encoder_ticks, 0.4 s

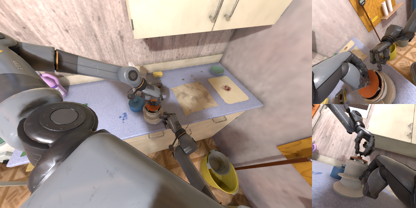R joints -1 16 -55 92 -20 13 48, 406 162 64, 21 80 -56, 53 39 75, 0, tips 24 44 81, 24 48 124, 6 44 75, -13 40 67. L joints 63 104 -92 123 -61 26 133, 416 224 161, -1 0 -100, -58 82 1, 19, tips 17 -27 124, 25 -61 125, 6 -65 124, -14 -43 56. Torso joints 779. Base. Head 30 54. Camera 113 36 644, 51 29 -81, 50 -87 0
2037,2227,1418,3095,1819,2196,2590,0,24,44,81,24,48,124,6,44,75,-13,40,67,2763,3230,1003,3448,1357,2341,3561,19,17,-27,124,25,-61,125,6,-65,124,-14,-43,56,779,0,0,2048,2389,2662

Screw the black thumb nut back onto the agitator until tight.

2038,2227,1418,3094,1819,2196,2590,0,24,44,80,24,47,124,6,43,75,-13,40,67,2761,3226,1002,3445,1356,2339,3561,4,18,-46,119,25,-52,122,6,-56,121,-13,-43,56,779,0,0,2048,2389,2662
